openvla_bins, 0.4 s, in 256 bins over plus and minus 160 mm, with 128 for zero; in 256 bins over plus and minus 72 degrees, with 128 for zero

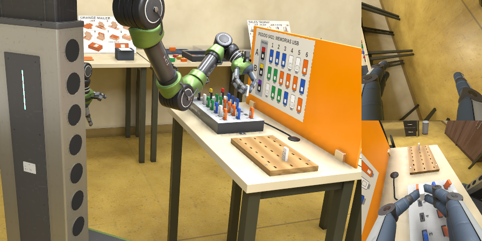R 254 -122 1548, 7 84 -55, -97 -7 -23, 5, tips 0 -11 145, 12 10 146, -12 11 146. L -398 -52 1892, 24 46 86, -30 87 -39, 126, tips 0 75 145, 12 -74 147, -12 -74 147. Base. Camera 1263, 5 -95 -31

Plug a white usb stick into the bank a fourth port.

123 153 152 128 128 128 0 128 128 128 128 128 128 128 128 128 128 128 128 128 128 128 255 128 128 128 128 128 128 128 128 128 128 128 128
